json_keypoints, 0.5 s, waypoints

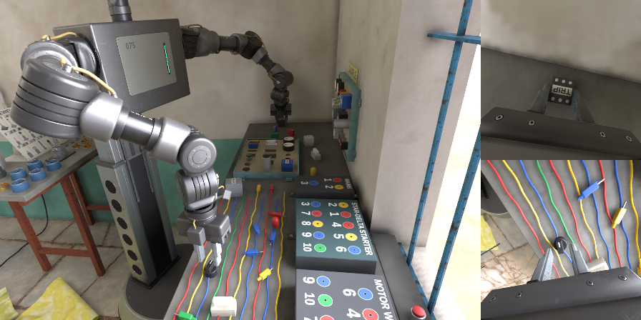R 514 -300 54, 0 0 -100, 99 15 0, 32. L 267 755 35, -19 53 -83, 94 33 0, 39. Base. Camera 872 -696 555, -48 77 -43, 87 49 -8
{"right": {"points": [514.1, -299.3, 174.0, 488.2, -303.6, 54.0, 539.8, -295.7, 54.0]}, "left": {"points": [289.0, 691.5, 134.6, 294.5, 764.5, 35.0, 238.6, 744.8, 35.1]}, "base": [0.0, 0.0, 0.000]}

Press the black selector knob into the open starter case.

{"right": {"points": [513.9, -299.5, 174.1, 488.0, -303.8, 54.1, 539.7, -295.9, 54.1]}, "left": {"points": [326.1, 648.2, 197.0, 313.9, 717.8, 97.2, 272.3, 694.5, 97.4]}, "base": [0.1, 0.0, 0.000]}
